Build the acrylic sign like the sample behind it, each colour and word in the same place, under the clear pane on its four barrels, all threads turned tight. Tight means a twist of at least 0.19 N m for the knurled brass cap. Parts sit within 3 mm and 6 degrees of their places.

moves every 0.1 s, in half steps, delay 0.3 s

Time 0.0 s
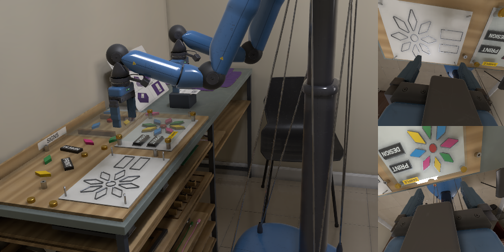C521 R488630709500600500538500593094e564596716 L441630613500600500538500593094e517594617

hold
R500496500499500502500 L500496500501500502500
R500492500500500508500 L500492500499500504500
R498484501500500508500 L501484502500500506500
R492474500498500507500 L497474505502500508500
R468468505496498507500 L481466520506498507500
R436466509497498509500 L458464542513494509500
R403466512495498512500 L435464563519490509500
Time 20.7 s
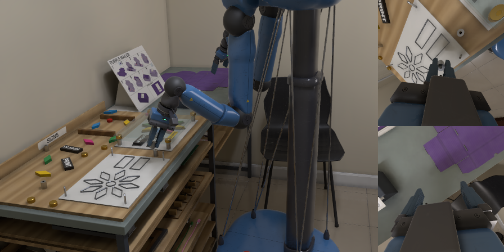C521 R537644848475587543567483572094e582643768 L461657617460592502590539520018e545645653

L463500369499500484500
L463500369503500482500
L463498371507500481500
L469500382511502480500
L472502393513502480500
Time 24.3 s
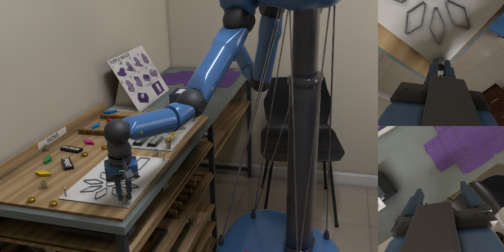C521 R537644848475587543567483572094e582643768 L445670551497598517598500520018e499613601

hold
hold
L500500500
L500498500
L500488500
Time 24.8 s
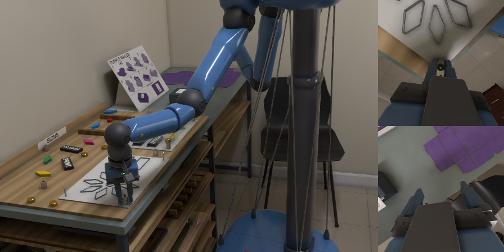C521 R537644848475587543567483572094e582643768 L445672551497598517598500520026e499613601

L500474500
L500448500
L501430502
L501444502499500502500
L499468504497502503516
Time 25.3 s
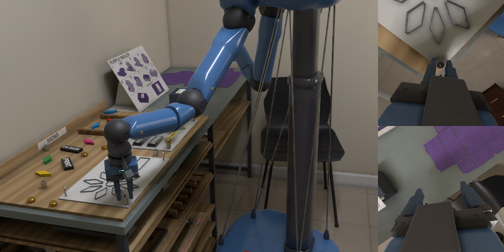C521 R537644848475587543567483572094e582643768 L445668551497598517598499520026e499613601

L501486518493504506500
L502496541489506512500
L503502572486510517500
R501500502 L505500599484514517500
L504500618484516517500
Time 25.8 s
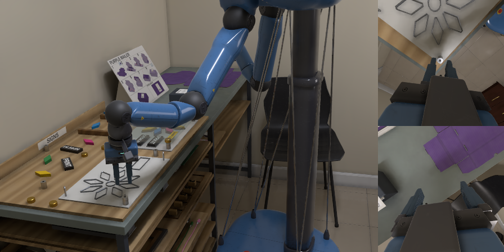C521 R537644848475587543567483572094e582643768 L445657554493599513598505518032e500615603

L505500628486520517500
L504500632489522514500
L504502632493520512500
L504502632495520512500
L504502632497522509500
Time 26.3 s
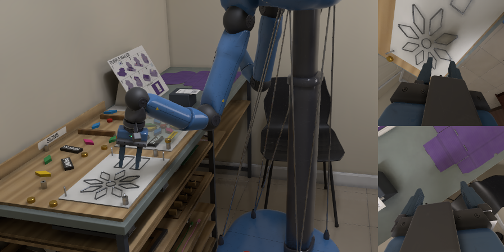C521 R537644848475587543567483572094e582643768 L446657584478598500598522501042e513634626

L504502632500522506500
L504502630501522504500
L504500630501522504500
L502500633503522503500
L502502633503524503500
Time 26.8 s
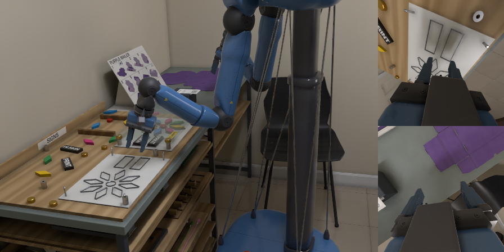C521 R537644848475587543567483572094e582643768 L447657620470595501594530481042e526643644

L504502632502524501500
L504500632504522499500
L502500633504522499500
L502502633503522497500
L502502633501524496500
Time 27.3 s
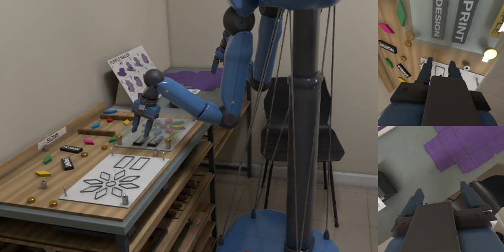C521 R537644848475587543567483572094e582643768 L447657656469595508587532462042e533644652

L503500635501524496500
L505500634500522494500
L504500632498522492500
L503500635496522493500
L503500635495522491500
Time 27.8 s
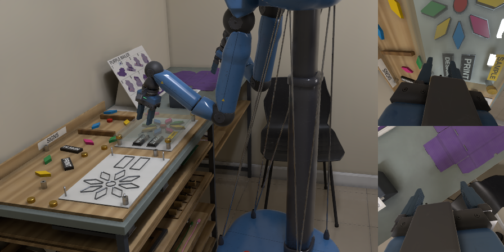C521 R537644848475587543567483572094e582643768 L448657692474595515578530445042e528643659

L503500635493522490500
L503500635490522488500
L505500634488522487500
L504498632485522486500
L503498629485522486500
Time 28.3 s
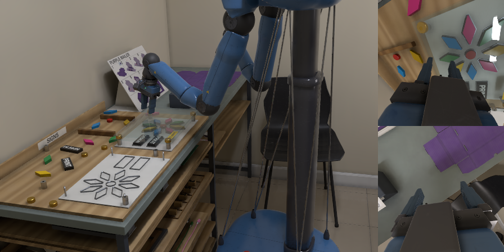C521 R537644848475587543567483572094e582643768 L449658728485598513567520429042e515637675

L504498603488518489500
L503500572491512492500
L501508539494506495500
L500520515
L501536502
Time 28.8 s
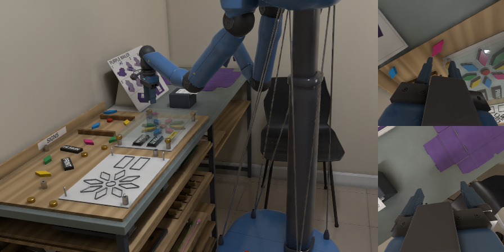C521 R537644848475587543567483572094e582643768 L449658760499600501554502416042e503620700

L500548500
L500540500
L500524500
L500510500
hold
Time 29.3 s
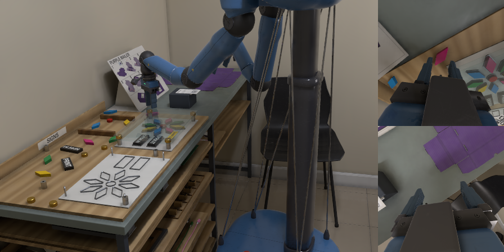C521 R537644848475587543567483572094e582643768 L449667763500600499553499415042e501616703

hold
L500512500
L500524500500502500500
L500526500
L500522500
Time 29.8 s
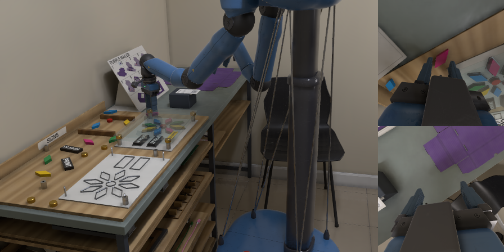C521 R537644848475587543567483572094e582643768 L449669763500600500553500415042e502617703

L500516500
L500508500500500500480
L500504500
hold
hold
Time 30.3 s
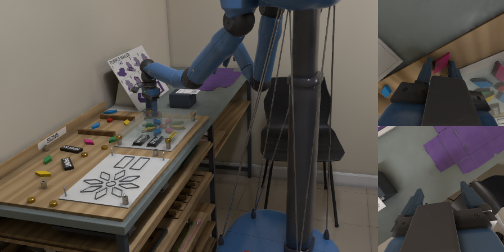C521 R537644848475587543567483572094e582643768 L449675763500600500552500415042e502617703

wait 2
L500496500500500500493
L500488500
L500474500500500500504
L500446500
L500424500
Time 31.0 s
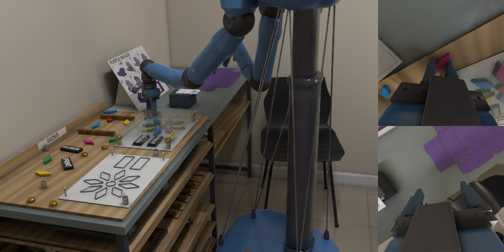C521 R537644848475587543567483572094e582643768 L449675763500600500552500415027e502617703

L502428499
L501446496500498500500
L498472480502496501500
L494492458505494503500
L488500424509488508500
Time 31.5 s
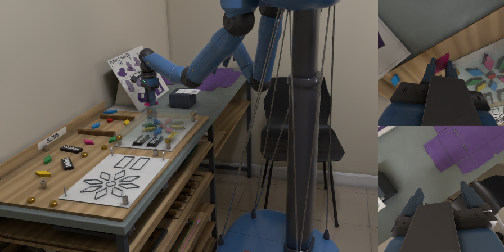C521 R537644848475587543567483572094e582643768 L449661763500600500552500415027e501616704

L483500394512484511500
L484500375512480511500
L482500370510478512500
L480500370506480513500
L480502370505480511500
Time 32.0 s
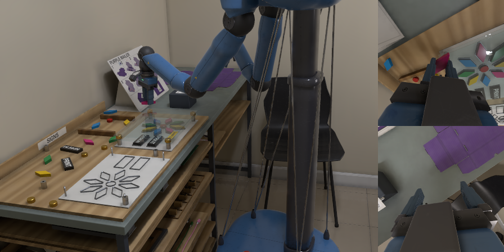C521 R537644848475587543567483572094e582643768 L447657747494600506559509420027e505626692

L480502370503478510500
L480502370500478508500
L480500370500480506500
L480500370497478505500
L480500370497478503500
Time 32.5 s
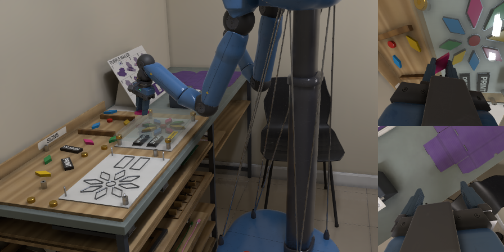C521 R537644848475587543567483572094e582643768 L442657712481598511572521435027e515638671

L480500370496480501500
L478500371494478502500
L478502371494478502500
L479502368496478499500
L479500368495478497500
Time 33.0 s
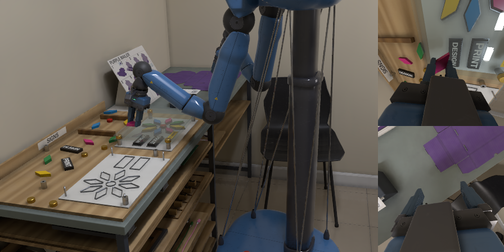C521 R537644848475587543567483572094e582643768 L438657676476597506583524450027e519641659

L479500368495478497500
L477500369496478495500
L477500369498480492500
L477498369500480492500
L479500368501478489500
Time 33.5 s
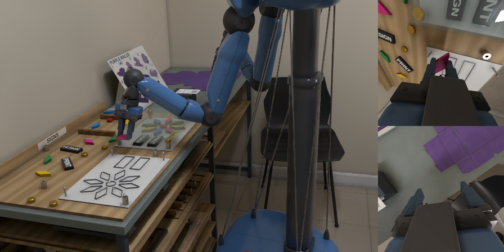C521 R537644848475587543567483572094e582643768 L433657640476597498592522467027e516640650

L479500368500478487500
L477498369504480486500
L478498371506480484500
L480498372506478484500
L480498379507480488500
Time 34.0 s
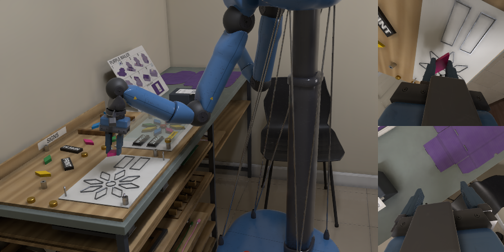C521 R537644848475587543567483572094e582643768 L428657604486599495598513487027e503633636

L484500405504486493500
L489506436501490496500
L495524468499494498500
L497542490
L498554501
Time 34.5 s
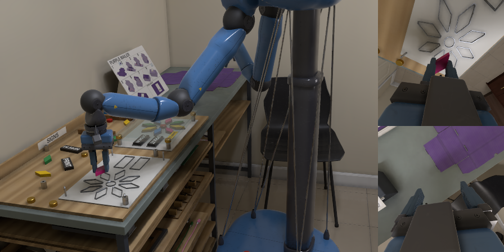C521 R537644848475587543567483572094e582643768 L423658572499600500600501504027e489615616

L498556501
L500540500
L500522500
L500508500
hold
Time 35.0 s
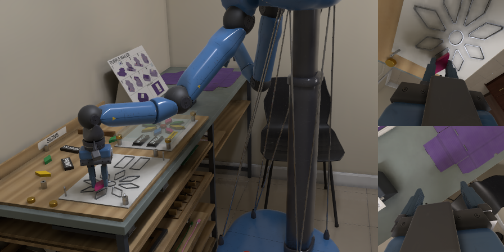C521 R537644848475587543567483572094e582643768 L423669568500600500600500507027e488613614

hold
L500504500502500501500
L499510498506500500500
L499510498
L499506498500500500510
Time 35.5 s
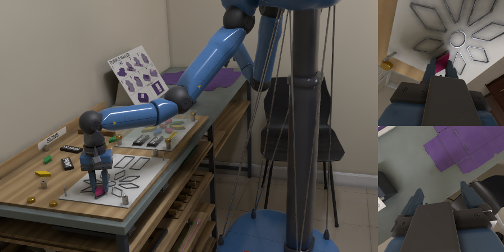C521 R537644848475587543567483572094e582643768 L423672568500600500600500507027e488613614

L500504500500500500508
hold
hold
L500500500
L500488500
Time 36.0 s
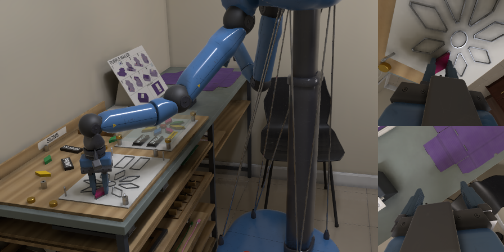C521 R537644848475587543567483572094e582643768 L423674568500600503600500507030e488611612

L500474500
L502448506
L501432516
L499442546500504500500
L501464579498506501506
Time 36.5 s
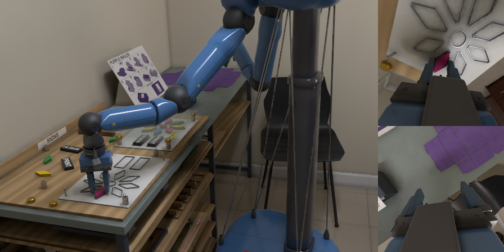C521 R537644848475587543567483572094e582643768 L422672568500600503600500507035e488612613

L501486608499506502500
L502498625497508505500
L502502631496510507500
L502500631497508509500
L502500631499508511500
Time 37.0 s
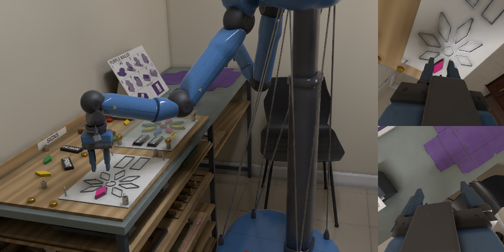C521 R537644848475587543567483572094e582643768 L422659584499600502600501504035e491620622

L501502629500508508500
L501502629502510506500
L499500630502510506500
L500500632503508503500
L502500631502508501500
